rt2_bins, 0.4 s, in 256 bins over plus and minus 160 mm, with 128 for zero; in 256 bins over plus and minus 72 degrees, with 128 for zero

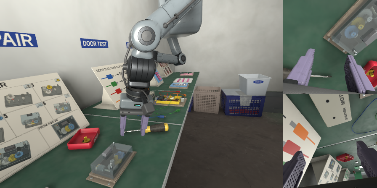R 291 49 160, 35 51 -79, -82 58 0, 94. L 331 597 83, 19 -17 -97, 98 12 17, 56. Base. Camera 309 1042 320, -3 -97 -25, -100 5 -7

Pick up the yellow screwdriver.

0 128 128 128 128 128 128 0 103 110 131 117 123 149 104 128 128 128
